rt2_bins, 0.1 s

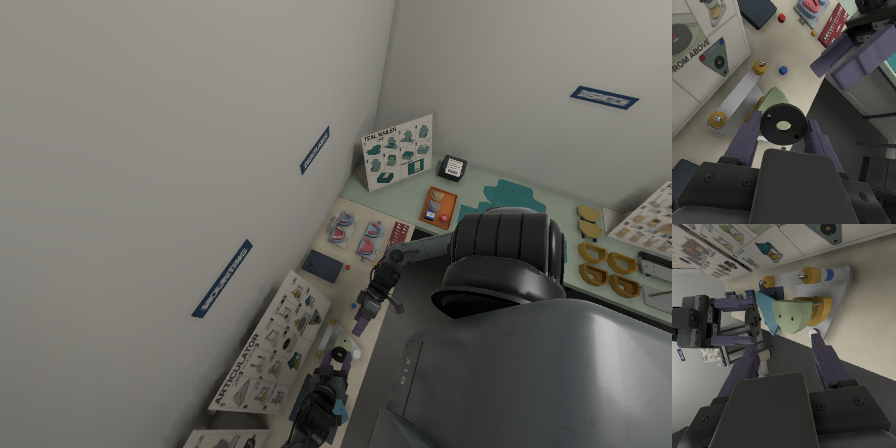R 148 -148 178, 10 78 -62, 11 -63 -77, 67. L 165 -34 169, 0 -72 -70, -86 -35 36, 56. Base. Camera 188 -58 1018, 21 -43 -88, -90 -43 0

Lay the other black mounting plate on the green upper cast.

0 126 113 125 105 115 129 72 127 123 125 154 130 128 130 128 128 128
